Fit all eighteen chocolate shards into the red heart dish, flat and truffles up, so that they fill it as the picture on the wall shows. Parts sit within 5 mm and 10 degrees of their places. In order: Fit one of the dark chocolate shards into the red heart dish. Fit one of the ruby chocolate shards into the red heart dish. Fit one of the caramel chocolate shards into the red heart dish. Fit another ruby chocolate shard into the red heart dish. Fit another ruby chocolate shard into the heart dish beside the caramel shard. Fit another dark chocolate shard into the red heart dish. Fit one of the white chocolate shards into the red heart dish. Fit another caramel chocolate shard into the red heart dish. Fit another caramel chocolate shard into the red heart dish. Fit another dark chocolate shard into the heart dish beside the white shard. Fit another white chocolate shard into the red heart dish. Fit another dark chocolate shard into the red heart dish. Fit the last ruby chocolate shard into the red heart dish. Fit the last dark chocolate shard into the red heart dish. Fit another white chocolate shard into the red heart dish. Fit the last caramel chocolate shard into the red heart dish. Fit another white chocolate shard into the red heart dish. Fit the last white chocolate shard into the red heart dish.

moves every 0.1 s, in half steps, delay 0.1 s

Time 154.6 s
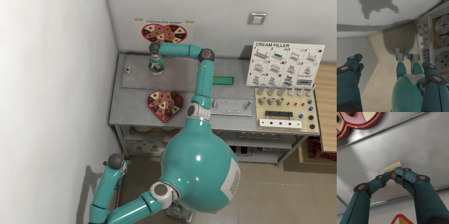C564 R480940542500600501410499543006t500488645i512511647m488511646e550874522 L440904364500600501539499592126t500575645i512426647m488426647e421871296

R549500436496594501500
R550500438496594501500
R550500438499594503500
R551500436501594502500
R551500436500594500500
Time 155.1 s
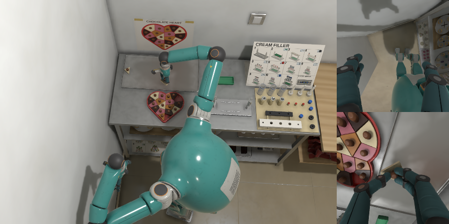C564 R493941525500600501476499597006t500488645i512511647m488511646e561856512 L440904364500600501539499592126t500575645i512426647m488426647e421871296

R549500436498594501500e525446459
R548498439499594503500
R548498439499594503500
R548502441498588501500e518462452
R539502450500574500500e522478464
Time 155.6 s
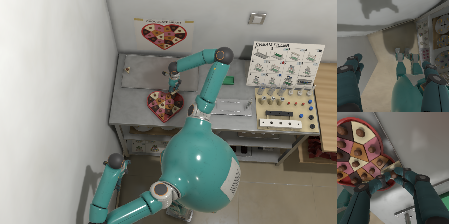C564 R507941507500600500560500580006t500488645i512511647m488511646e567840499 L440905364500600501539499592126t500575645i512426647m488426647e421870296

R530504463500558500500e512482471
R518508477498536501500e487472473
R509508489498518501500e467466477
R503508495e471476488
R500506500e482490497
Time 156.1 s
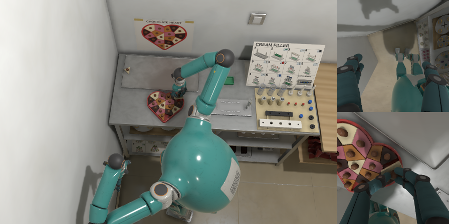C564 R513942500500600500585500552006t500488645i512511647m488511646e567832490 L440904364500600501539499592126t500575645i512426647m488426647e421870296

R501504502499500498500e492500501
Re498502501
hold
hold
hold
R497506499500506500500e499504509
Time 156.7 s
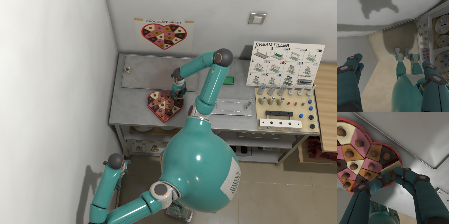C564 R513943500500600500585500552006t500488645i512511647m488511646e565831490 L440904364500600501539499592126t500575645i512426647m488426647e421870296

R496514499500512500500e497510516
R496520499500510500500e486508517
R498524501e480504515
R500522500
R500518500
